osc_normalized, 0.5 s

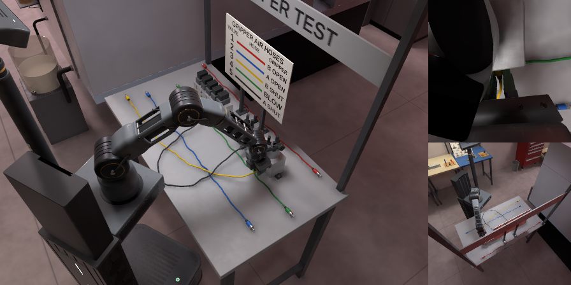R 434 -393 55, 16 -8 -98, -48 -88 0, 16. Base. Camera -437 -671 1227, 58 33 -75, 48 -87 0

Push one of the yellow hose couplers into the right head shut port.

[-0.002, -0.007, 0.001, -0.003, 0.006, -0.004, 0.33, 0.000, 0.000, 0.000]
